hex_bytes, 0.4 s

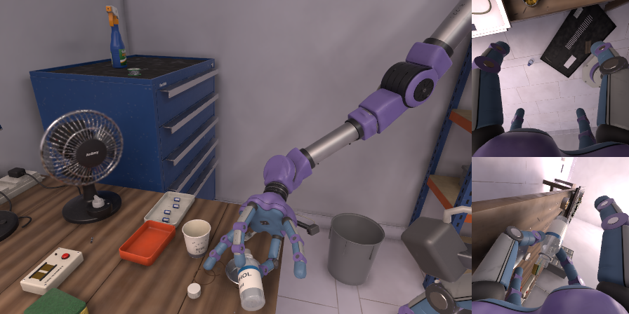R 38 450 446, -36 36 -86, -56 -82 -11, 36, tips 0 -27 178, 115 0 177, 0 28 178, -116 0 176. L 199 240 69, 0 100 0, -38 0 93, 195, tips 0 110 179, 110 0 179, 0 -110 179, -110 0 179. Camera 1132, 1 41 91, 100 -2 0

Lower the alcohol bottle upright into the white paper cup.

83F8197DD8797D552BE3F800800800800800800800800800800800800800800800800800800000800800800800800800800800800800800800
